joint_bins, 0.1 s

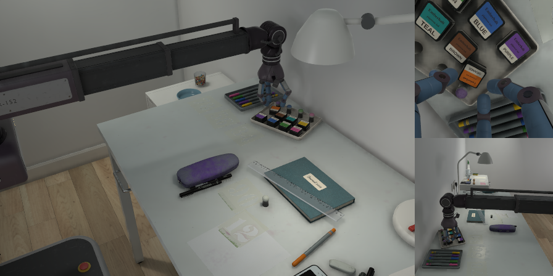R joints 3 237 237 0 -90 -129, 963 -48 50, 0 0 -100, -59 81 0, 32, tips 0 -45 147, 12 7 147, -12 7 147. Torso joints 556. Camera 216 -1090 784, 35 74 -57, 89 -46 -5

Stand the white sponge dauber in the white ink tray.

128 128 128 128 128 128 59 128 128 128 128 128 128 128 128 128 133
